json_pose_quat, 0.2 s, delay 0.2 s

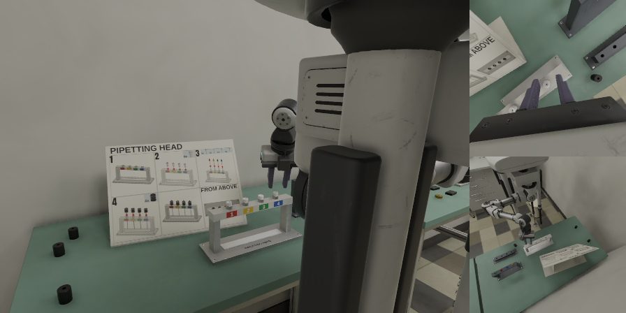R 619 -217 171, 29 -16 -94, -49 -87 0, 33. Base. Camera 11 322 449, 82 -52 -24, -54 -84 1
{"arm": {"position": [0.619, -0.217, 0.171], "rotation": [0.043, 0.953, -0.250, 0.162], "gripper": 0.033}, "base": [0.000, 0.000, 0.000]}

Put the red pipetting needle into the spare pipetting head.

{"arm": {"position": [0.651, -0.300, 0.210], "rotation": [0.050, 0.940, -0.298, 0.160], "gripper": 0.025}}
